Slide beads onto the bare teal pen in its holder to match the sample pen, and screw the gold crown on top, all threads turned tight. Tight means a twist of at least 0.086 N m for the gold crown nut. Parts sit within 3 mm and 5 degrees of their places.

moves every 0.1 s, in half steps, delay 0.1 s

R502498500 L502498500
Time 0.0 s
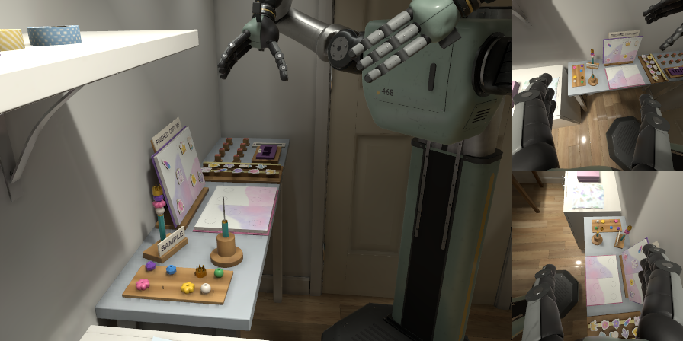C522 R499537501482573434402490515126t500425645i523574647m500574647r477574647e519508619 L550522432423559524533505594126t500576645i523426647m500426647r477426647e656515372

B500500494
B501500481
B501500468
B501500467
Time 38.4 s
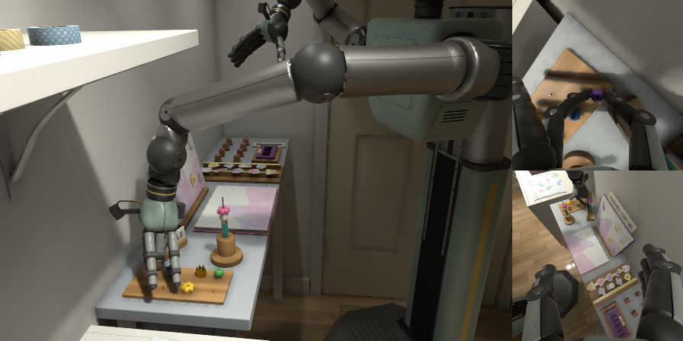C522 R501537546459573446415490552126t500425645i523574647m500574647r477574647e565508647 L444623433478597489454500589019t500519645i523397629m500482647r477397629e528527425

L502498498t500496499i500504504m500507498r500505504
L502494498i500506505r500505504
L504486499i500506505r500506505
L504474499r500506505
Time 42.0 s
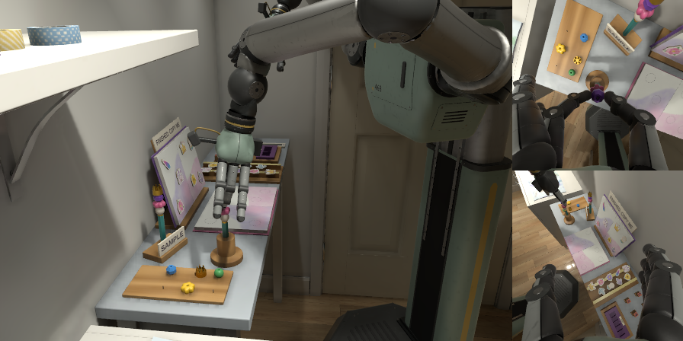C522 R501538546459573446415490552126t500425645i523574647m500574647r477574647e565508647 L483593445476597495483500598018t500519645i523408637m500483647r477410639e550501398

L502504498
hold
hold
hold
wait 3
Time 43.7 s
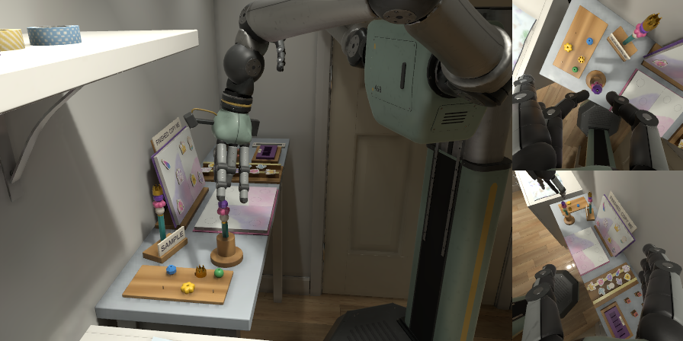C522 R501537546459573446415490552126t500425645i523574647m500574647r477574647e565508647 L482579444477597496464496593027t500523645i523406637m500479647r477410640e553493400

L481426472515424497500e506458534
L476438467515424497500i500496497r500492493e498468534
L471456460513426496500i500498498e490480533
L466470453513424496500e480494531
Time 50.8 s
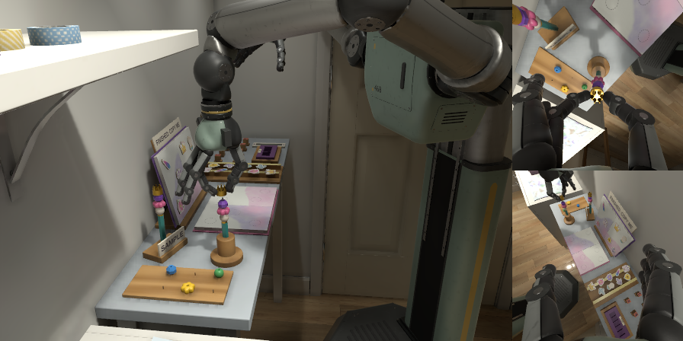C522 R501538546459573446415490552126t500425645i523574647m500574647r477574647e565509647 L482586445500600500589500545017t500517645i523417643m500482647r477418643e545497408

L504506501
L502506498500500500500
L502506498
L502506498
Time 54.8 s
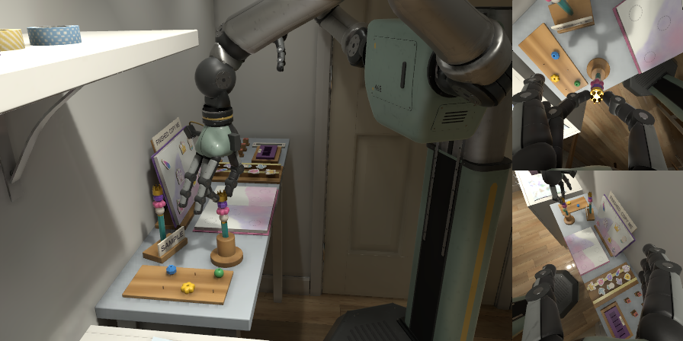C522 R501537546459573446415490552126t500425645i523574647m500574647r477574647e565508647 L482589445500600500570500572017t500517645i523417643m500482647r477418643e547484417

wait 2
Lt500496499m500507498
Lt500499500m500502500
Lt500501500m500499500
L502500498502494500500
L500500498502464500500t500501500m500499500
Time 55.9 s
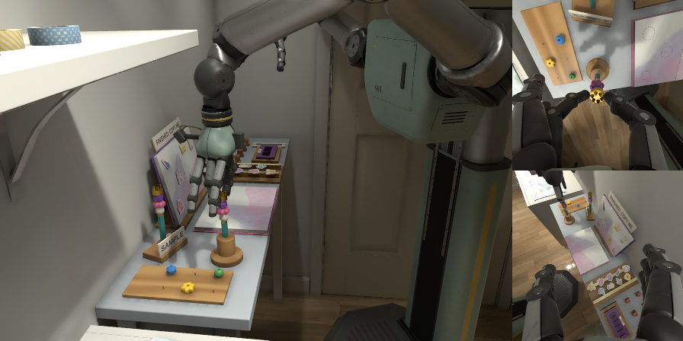C522 R501538546459573446415490552126t500425645i523574647m500574647r477574647e565508647 L481589445500600501519499598024t500520646i523417643m500479647r477418643e546490412

L502500500500384500500i500495497m500500499r500495497
L502500500500382500500i500488492m500501500r500488493
L500498498500382502500i500487492m500501500r500485490e493520493
L501500496500382502500i500487491r500486490
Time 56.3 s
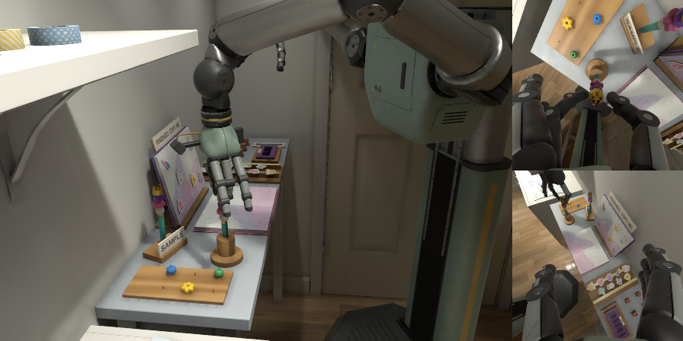C522 R501537546459573446415490552126t500425645i523574647m500574647r477574647e565509647 L481589445500600500446500584028t500523645i523414641m500478647r477414641e544495410

L502500498500384500500i500490492r500490492
L502500498500384500500e496508501
L503500496500382502500r500496497e499494506
L502498498500382502500e499496504
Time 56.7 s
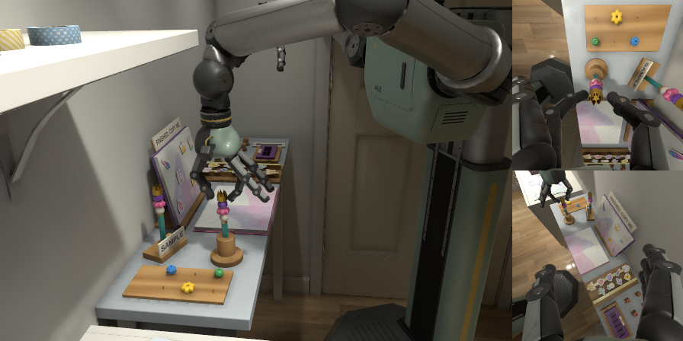C522 R501538546459573446415490552126t500425645i523574647m500574647r477574647e565509647 L481590444500600500401500511028t500523645i523402633m500478647r477400631e544498408

L504498499500384500500e495504503
L505500497500382500500e495504503
L503500496500382502500e498502502
L503500496500384502500e498502502
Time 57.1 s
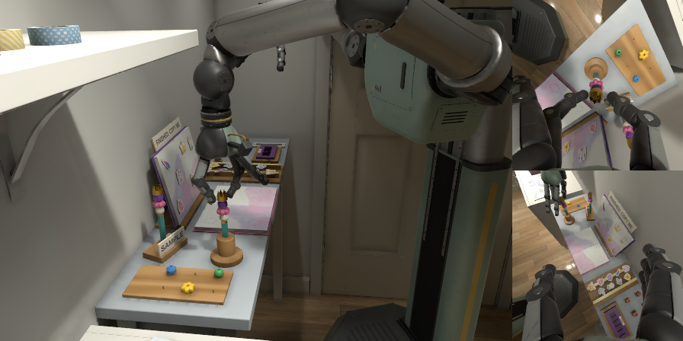C522 R501537546459573446415490552126t500425645i523574647m500574647r477574647e565508647 L481590444500600500429500430028t500523645i523402633m500478647r477398629e544498408

L504498499500384500500e498502502
L506498499500384500500e499498504
L504500499500380502500e498502502
L504500499500382502500e498502502
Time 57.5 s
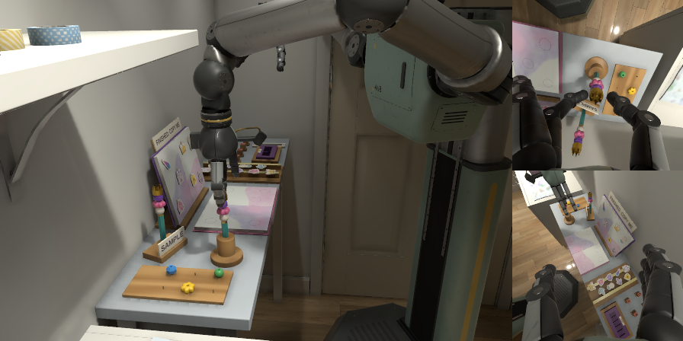C522 R501538546459573446415490552126t500425645i523574647m500574647r477574647e565509647 L481590444500600500508500400028t500523645i523402633m500478647r477398629e544498408

L504500499500382502500e498506500
L504500501500382502500e498502502
L502500500500384500500e498504502
L502498500500384502500e497500504
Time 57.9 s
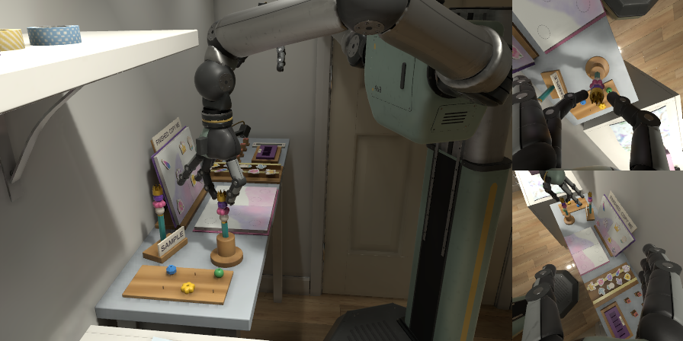C522 R501537546459573446415490552126t500425645i523574647m500574647r477574647e565508647 L482590444500600500583500444028t500523645i523402633m500478647r477398629e544498408

L502500500500384502500e498504500
L502498498502396502500
L502500498502412500500
L502498498500448500500
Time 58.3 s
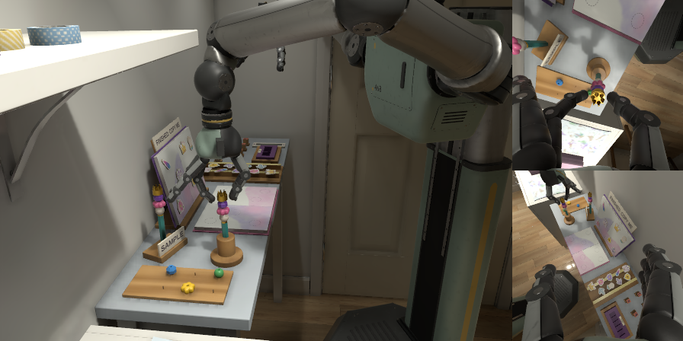C522 R501537546459573446415490552126t500425645i523574647m500574647r477574647e565508647 L482590445500600500597500524028t500523645i523402633m500478647r477398629e544499407

hold
hold
hold
L502498498500500500500t500499500i500495496m500502500
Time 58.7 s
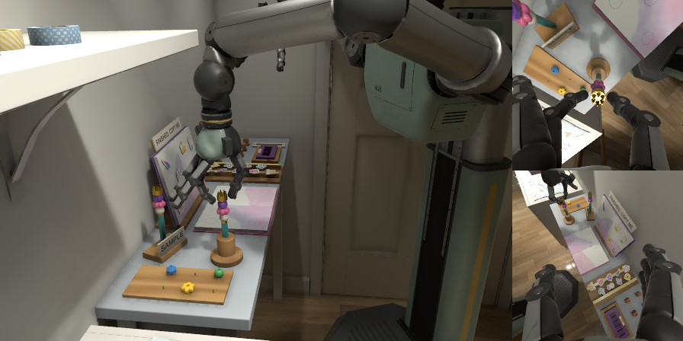C522 R501538546459573446415490552126t500425645i523574647m500574647r477574647e565508647 L482590445500600500589500546028t500523645i523402633m500478647r477398629e543501407

L502496498500498500500t500496500m500505500
Lm500505500
Lt500496500m500506500
Lt500496500m500506500
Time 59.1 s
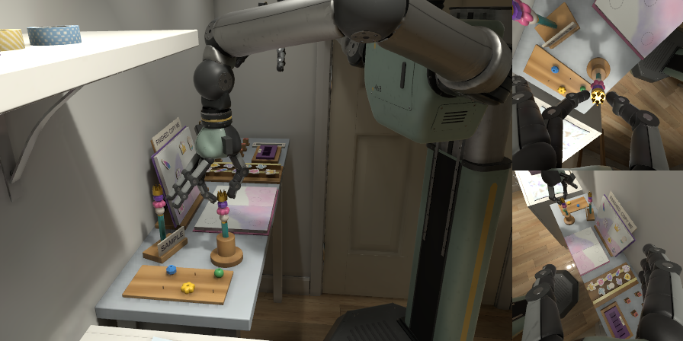C522 R501537546459573446415490552126t500425645i523574647m500574647r477574647e565508647 L481590445501600500588500547022t500521645i523399631m500482647r477398629e543501407

L504498499500508500500t500500501m500502499
L504498499500538500500t500497499i500500499m500506497r500501501e503488507
L502498498500572500500t500493497i500503502m500511495r500506505
L502498498502598500500t500491496i500506505m500513495
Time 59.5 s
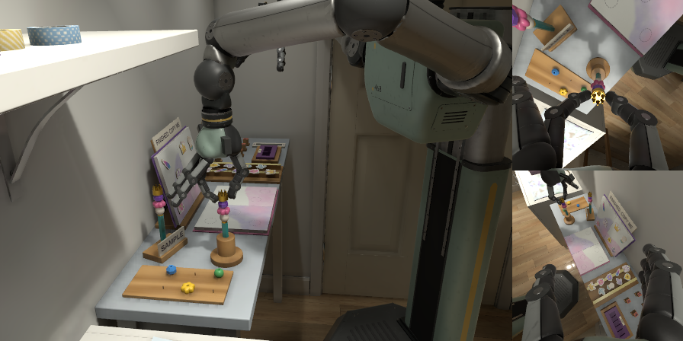C522 R501538546459573446415490552126t500425645i523574647m500574647r477574647e565509647 L482590445501600500596500529019t500520645i523400631m500484646r477398630e544499408

L502498498502612500500i500506505m500511496r500506505e504476513
L503498496500616500500t500491497i500505504m500512496r500506505
L503498496500618500500i500504503r500507505
L500498498500618498500r500507505e502476521
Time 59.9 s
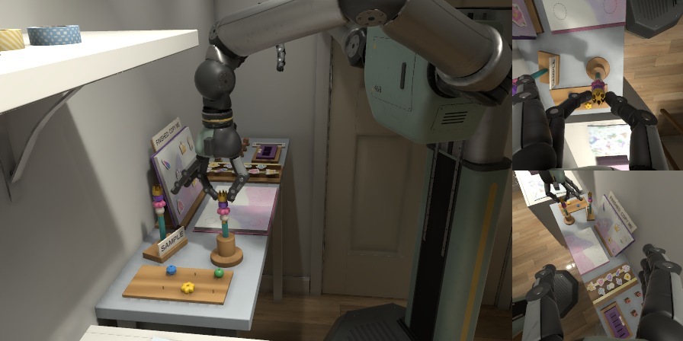C522 R501537546459573446415490552126t500425645i523574647m500574647r477574647e565508647 L482590445500600500586500449016t500519644i523408638m500485646r477405636e545494410

L500498498500620498500i500503502r500507504
L500498498500618500500r500507504
L503498496500620500500r500506504e504474521
L503498496500616500500r500507504e501484514
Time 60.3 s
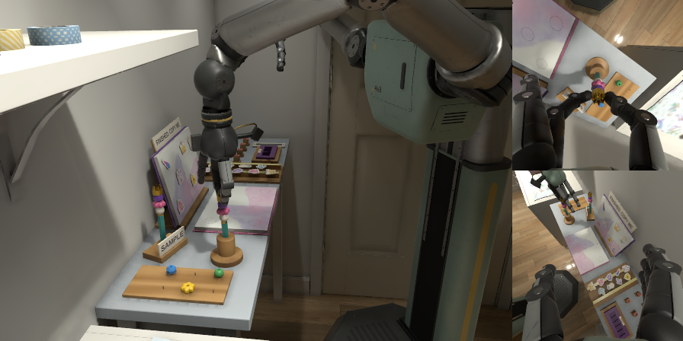C522 R501537546459573446415490552126t500425645i523574647m500574647r477574647e565508647 L481590445500600500524500403016t500519644i523411640m500485646r477413640e546490413

L500498498500612500500
L500498498500612500500i500501500r500502501e497500506
L500498498500614500500r500501500e496506501
L500498498500614498500i500502501r500501500e496504501
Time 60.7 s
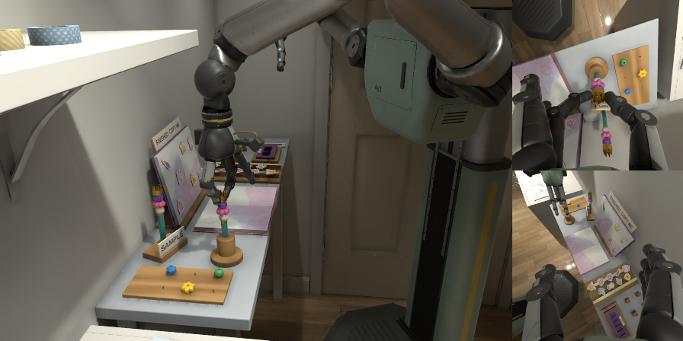C522 R501537546459573446415490552126t500425645i523574647m500574647r477574647e565508647 L482590445500600500443500418016t500519644i523412640m500484646r477419644e546487415

L500498498500614500500i500504502e495502503
L502498500500612500500t500493497i500505503r500503501e496504501
L502498500500612500500
L500498500500612500500i500504502e497500504
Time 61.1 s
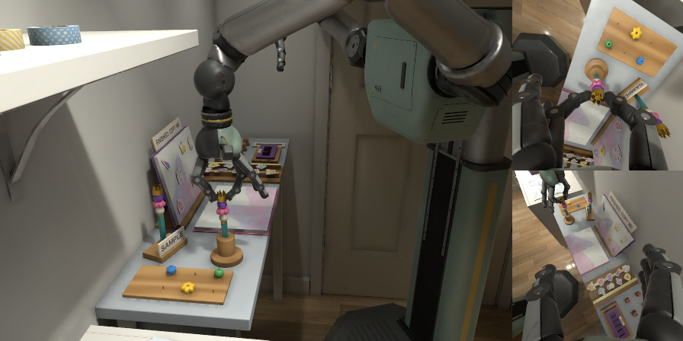C522 R501537546459573446415490552126t500425645i523574647m500574647r477574647e565508647 L482590445500600500400500500016t500518644i523416643m500484646r477421645e546487415

L502498500500612500500e498504500
L502500498500612500500e500502500
L502498498500612500500e498504500
L502498500500612500500i500502500
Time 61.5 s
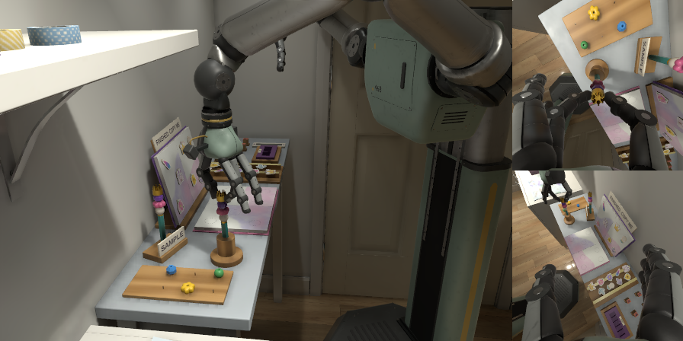C522 R501538546459573446415490552126t500425645i523574647m500574647r477574647e565508647 L481590445500600500426500567016t500518644i523419644m500484646r477422645e546487415

L502500500502612498500e498502502
L502498498500614498500
L502498498500614500500t500493498i500501501e500500502
L504498499500610500500
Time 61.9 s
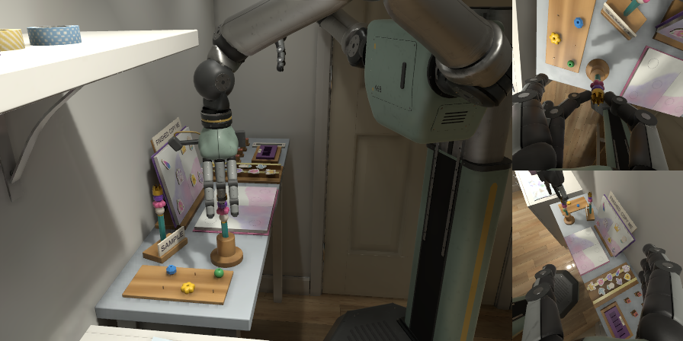C522 R501537546459573446415490552126t500425645i523574647m500574647r477574647e565508647 L481590445500600500512500599016t500518644i523422644m500485646r477422645e546486416

L504498499502600498500e498502500
L504498499500580500500
L502500498500544500500
hold
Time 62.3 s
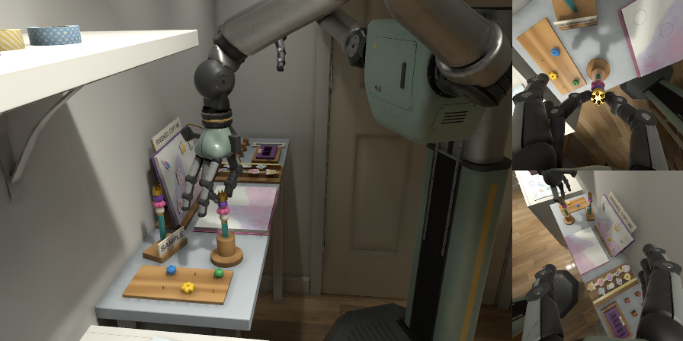C522 R501537546459573446415490552126t500425645i523574647m500574647r477574647e565508647 L482590445500600500568500573016t500519644i523422645m500485646r477422645e547486416

hold
hold
Lt500495498m500508497
L502498498500502500500t500499500m500502500
Lt500501500m500499500
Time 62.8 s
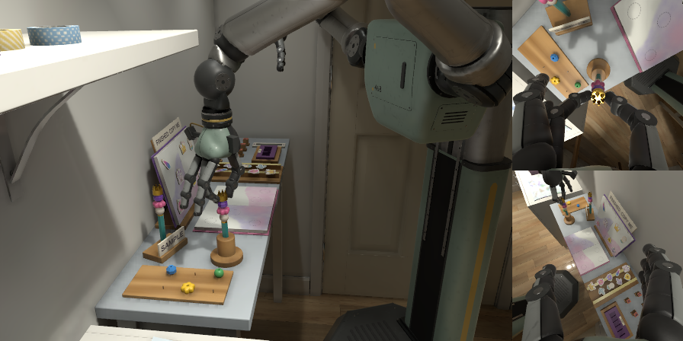C522 R501537546459573446415490552126t500425645i523574647m500574647r477574647e565508647 L482590445500600500572500569016t500519644i523422645m500485646r477422645e546485417

L502498498500494500500
L502500498502460500500t500501500m500499500
L502500498500426502500t500501500
L504500499500402502500t500503500m500497500e491536474
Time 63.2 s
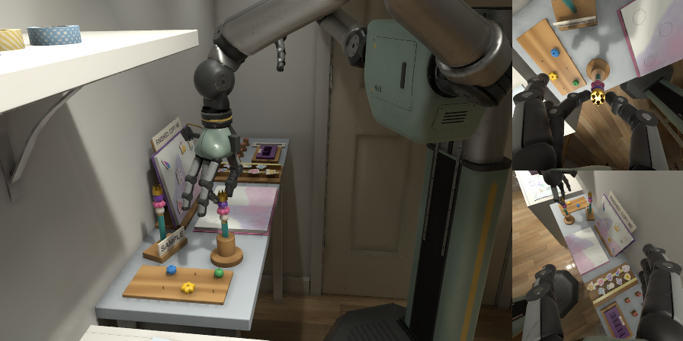C522 R501538546459573446415490552126t500425645i523574647m500574647r477574647e565508647 L482590445500600500558500582020t500520645i523422645m500483647r477422645e546486416

L504500499500388502500t500504499m500497499
L503500496500382500500t500502500
L502498498500382500500i500490495m500498500r500490495
L502498500500380502500i500486492m500498500r500484491
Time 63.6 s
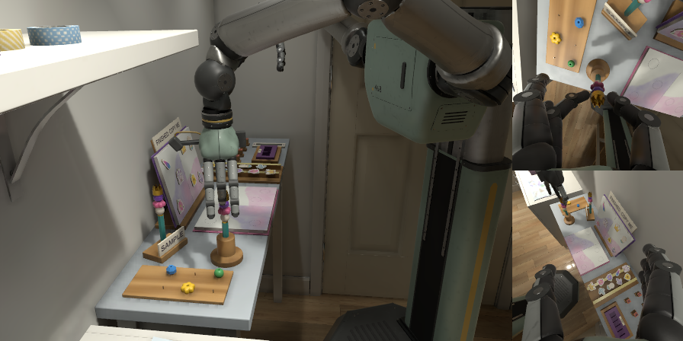C522 R501537546459573446415490552126t500425645i523574647m500574647r477574647e565508647 L482590445500600500478500598025t500523644i523422645m500480646r477422645e545493411

L502498498500382502500i500486492r500483490e493522493
L504500499500382500500i500487491r500485490
L502500498500380500500i500488491r500490492e494514497
L502500498500382502500i500490492r500493494e497500504
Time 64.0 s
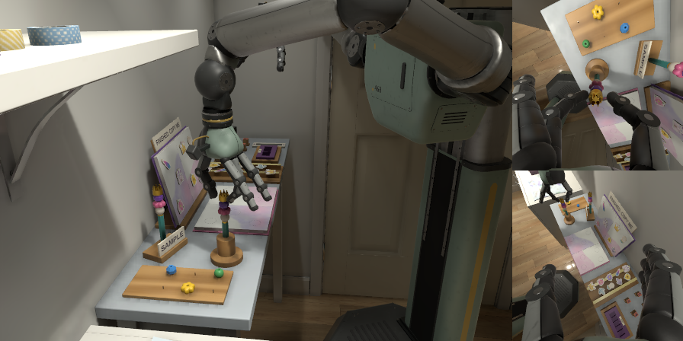C522 R501537546459573446415490552126t500425645i523574647m500574647r477574647e565509647 L482590445500600500410500545027t500523645i523406636m500479646r477403634e544498408

L502498498500380502500e497500504
L504498499500380500500r500496496e497498506
L502500498500380500500r500496496
L502498498500380502500e497500506
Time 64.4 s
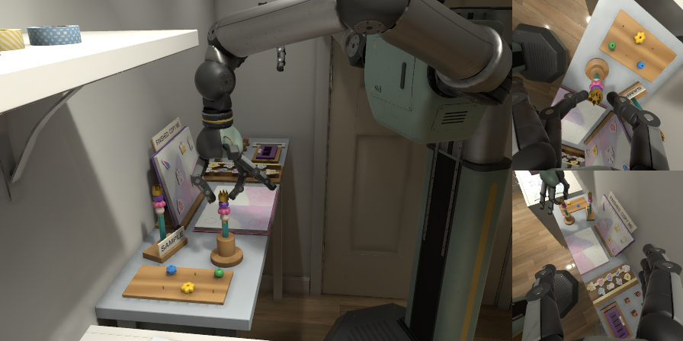C522 R501537546459573446415490552126t500425645i523574647m500574647r477574647e565508647 L482590445500600500409500458027t500523645i523398630m500479646r477401633e544498408

L502500498500382502500
L502498498500382502500e499496506
L504500499500384500500
L504496499500380502500r500496496e497498504
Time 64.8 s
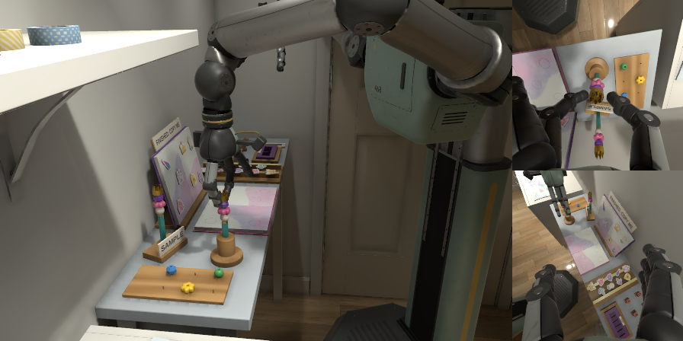C522 R501537546459573446415490552126t500425645i523574647m500574647r477574647e565509647 L482590445500600500485500401027t500523645i523398630m500479646r477402633e544499408

L504500499500378502500e500498502
L502498498500382502500e499496504
L502500498502382500500e498502502
L502498498502382502500r500496496e498500502
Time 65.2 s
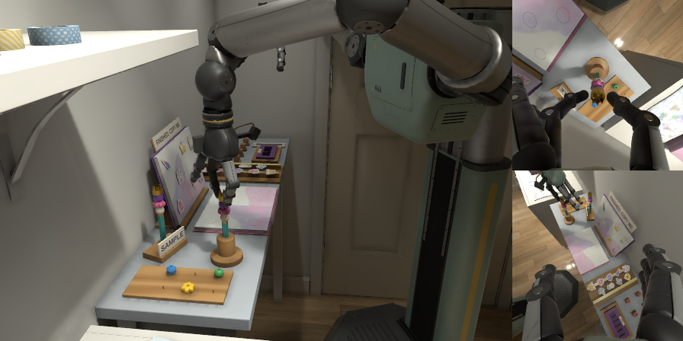C522 R501537546459573446415490552126t500425645i523574647m500574647r477574647e565509647 L482590445500600499560500420027t500523645i523398630m500479646r477402633e544498408

L504500499500382502500e498504502
L504498499500382500500e497502504
L504500501500380500500
L502498500500394502500r500494494e498504500
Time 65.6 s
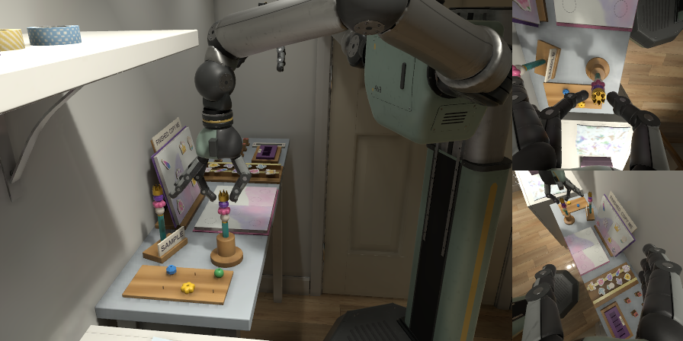C522 R501537546459573446415490552126t500425645i523574647m500574647r477574647e565508647 L482590445501600500600499506027t500523645i523398630m500479646r477402633e544499408

L502500498500410502500e500498502
L502498498500446502500r500496496
Lr500496496
hold
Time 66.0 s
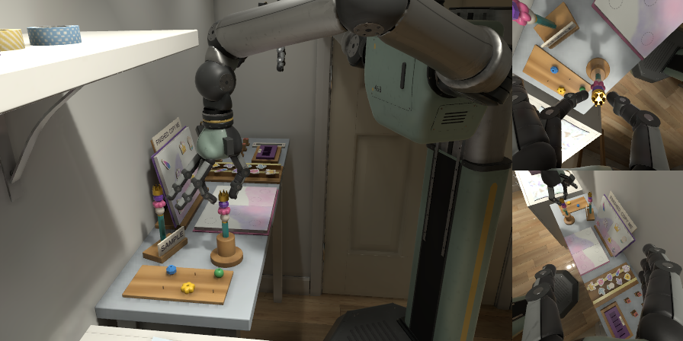C522 R501537546459573446415490552126t500425645i523574647m500574647r477574647e565509647 L482590445500600500588500548027t500523645i523398630m500479646r477401633e544499408

Lr500496496
L502498498t500499500m500501500
L504496499t500496500m500504500
hold
Lt500496500m500504500
L504498499t500496500m500504500
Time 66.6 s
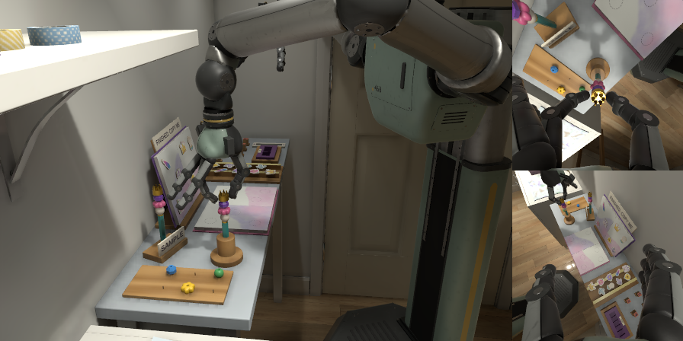C522 R501537546459573446415490552126t500425645i523574647m500574647r477574647e565509647 L482590445500600500588500547021t500520645i523398630m500482646r477402633e544499407

Lt500496500m500504500
L502498498500506500500t500499499m500503499r500496496
L502498498500534500500t500496498i500503503m500508497r500498498
L502498498500568498500t500493497i500506505m500512495r500501501
L502498498500592498500t500492497r500504503e501480514
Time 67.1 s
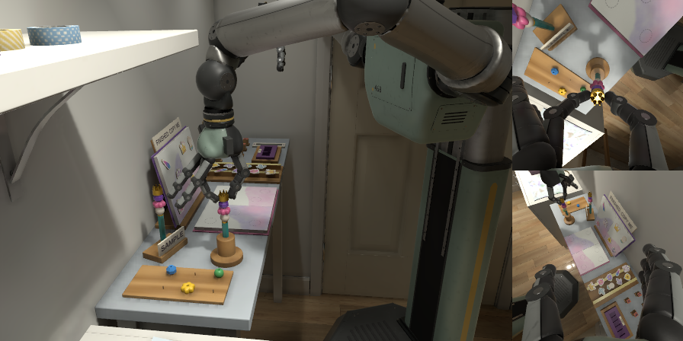C522 R501537546459573446415490552126t500425645i523574647m500574647r477574647e565509647 L482590445500600500595500531018t500519644i523399630m500483646r477403634e544498408

L502498498502604500500i500506505m500512496r500505504
L502498498502610500500i500506505r500505504e503476515
L503498496500612498500i500507505r500506504
L502498498500612500500r500504502e498492510
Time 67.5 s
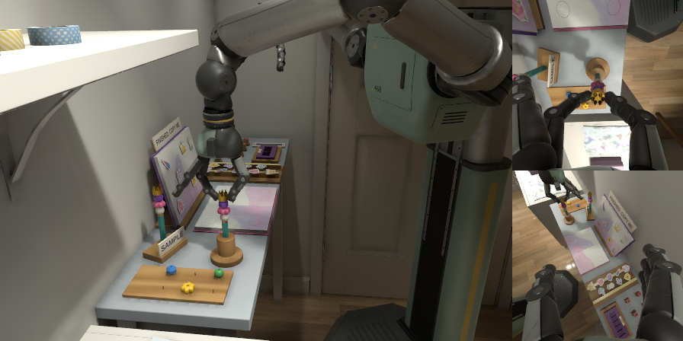C522 R501537546459573446415490552126t500425645i523574647m500574647r477574647e565509647 L482590445500600500593500465017t500518644i523405635m500484646r477407637e545494410

L502498498500612500500
L503498496500612500500i500505503r500504502e497502504
L502498498500612500500i500505503r500507504e496506501
L502498498500610498500
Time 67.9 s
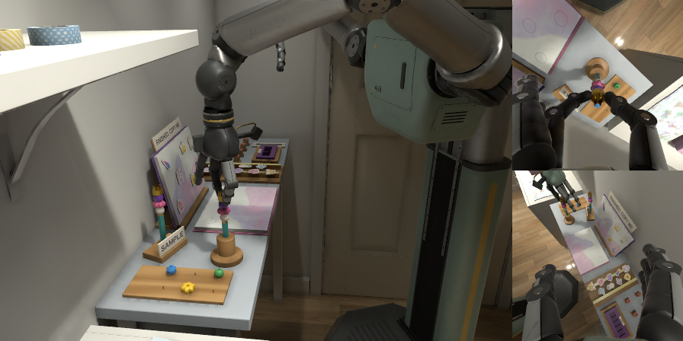C522 R501538546459573446415490552126t500425645i523574647m500574647r477574647e565508647 L482590445500600500536500407017t500518644i523411640m500484646r477412640e546492411

L502498498500612498500i500504502r500506503e495502505
L500498498500612500500
L500500498500612500500e496506499
L502498498500612500500i500503501r500503501
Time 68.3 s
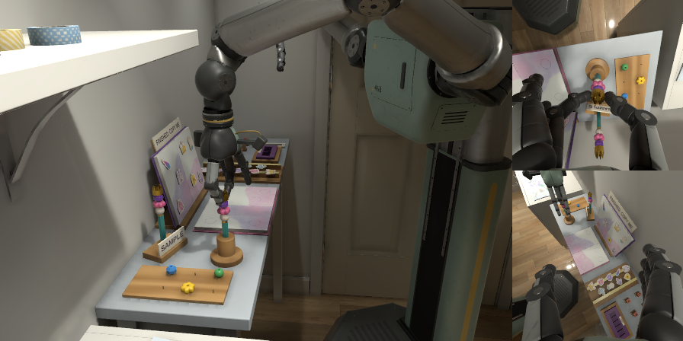C522 R501538546459573446415490552126t500425645i523574647m500574647r477574647e565508647 L482590445500600500455500411017t500518644i523417643m500484646r477419644e545492411

L502500498500612500500e496506499
L502500500500612500500i500503501
L502498500500612500500i500503501e497504504
L502498500500612500500e496508499
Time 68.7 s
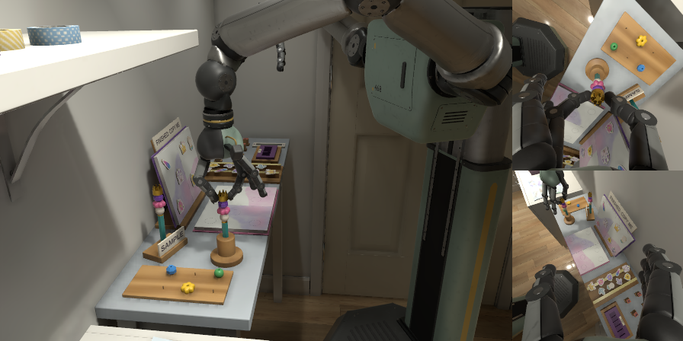C522 R501537546459573446415490552126t500425645i523574647m500574647r477574647e565508647 L482590445500600500404500473016t500518644i523420644m500484646r477422645e545492411

L502500498500610500500
L502498498500612500500e497500504
L502498500500614498500
L502500500500612498500e496508499
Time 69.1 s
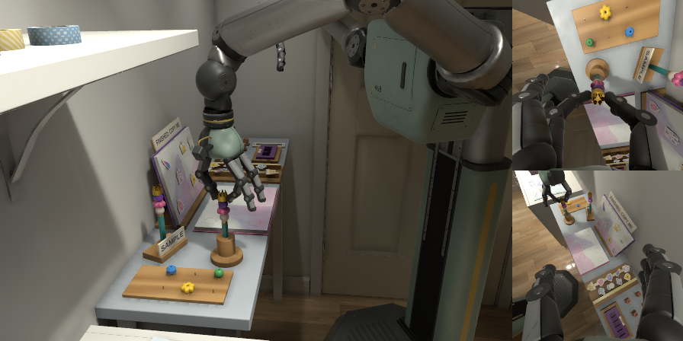C522 R501537546459573446415490552126t500425645i523574647m500574647r477574647e565508647 L482590445500600500415500553017t500518644i523422645m500484646r477422645e545492411

L502498500500610500500
L502500498502612500500e500502498
L504498499502614500500
L504498499500610500500
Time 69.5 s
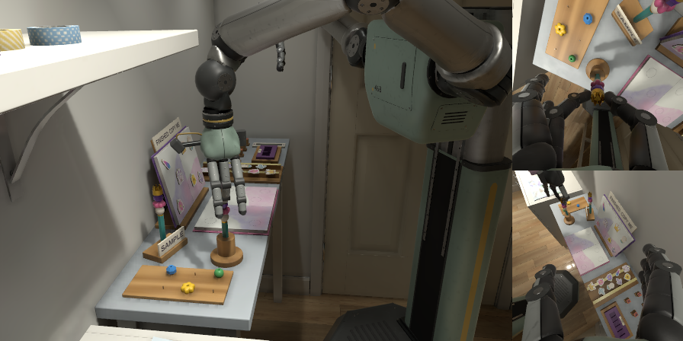C522 R501537546459573446415490552126t500425645i523574647m500574647r477574647e565509647 L482590445500600500483500599016t500518644i523422645m500484646r477422645e545492411

L504498499500610500500
L502498498500600498500
L502500498500584498500
L502498498500550500500
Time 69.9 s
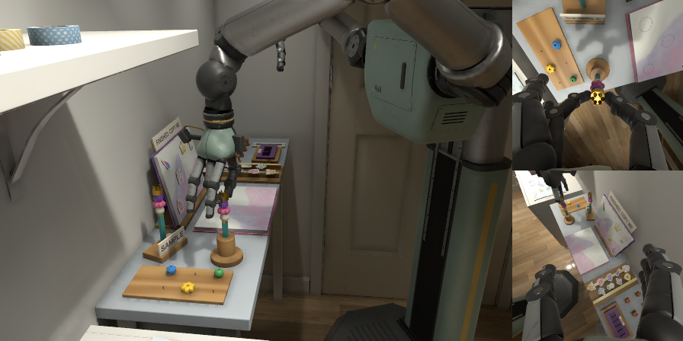C522 R501537546459573446415490552126t500425645i523574647m500574647r477574647e565509647 L482590445500600500558500581016t500518644i523422645m500484646r477422645e546488414

L504498499500518500500
hold
hold
hold
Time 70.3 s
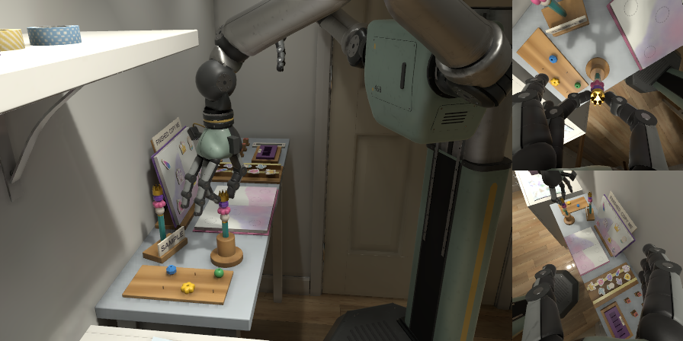C522 R501537546459573446415490552126t500425645i523574647m500574647r477574647e565508647 L482590445500600500575500566016t500518644i523422645m500484646r477422645e547486416

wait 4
Lt500496499m500506498
Lt500501500m500501500
Lm500499500
L502498498502494500500t500501500
L502498498502466500500t500501500m500499500
L502498498500432502500t500501500m500499500
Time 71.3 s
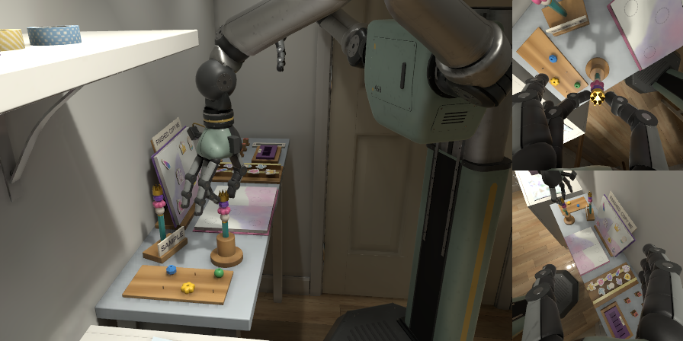C522 R501537546459573446415490552126t500425645i523574647m500574647r477574647e565509647 L482590445500600500574500568020t500520644i523422645m500482647r477422645e547486415

L502498498500406502500t500503500m500498500
L502498498500394500500t500502500
L502500498500390500500i500492496m500498500r500492496
L502500498500388502500t500501500i500486493m500498500r500484491
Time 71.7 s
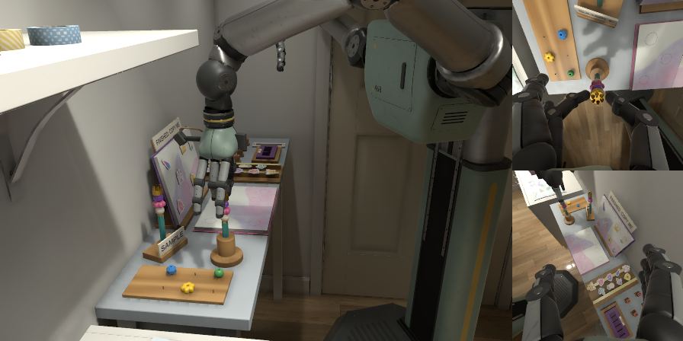C522 R501537546459573446415490552126t500425645i523574647m500574647r477574647e565508647 L482590445500600500509500600024t500522645i523422645m500481647r477422645e545492411

L502500498500390502500i500486492r500483491
L502498498500388500500i500487491r500484490
L502498498500388500500t500501500i500488491r500489492
L500500498500390500500r500493494e495506503
